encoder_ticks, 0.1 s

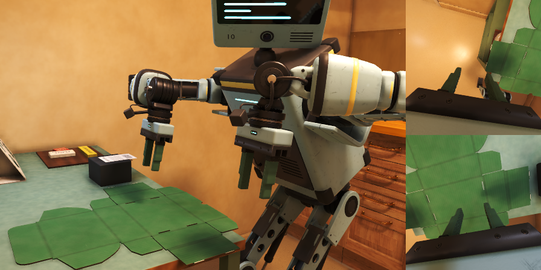R joints 122 20 -88 103 82 -91 83, 499 -37 923, 19 0 -98, 0 -100 0, 49. L joints 146 72 -107 118 94 -87 45, 463 364 968, 16 0 -99, -1 -100 0, 55. Torso joints 369. Base. Camera 923 895 1205, -53 -83 -19, -84 54 2
3438,2277,1046,3225,2979,1015,2993,49,3709,2866,832,3388,3119,1059,2555,55,369,0,0,2048

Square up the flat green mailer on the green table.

3424,2353,1028,3246,2921,1053,2947,40,3664,2797,818,3379,3062,1144,2616,48,371,0,0,2048
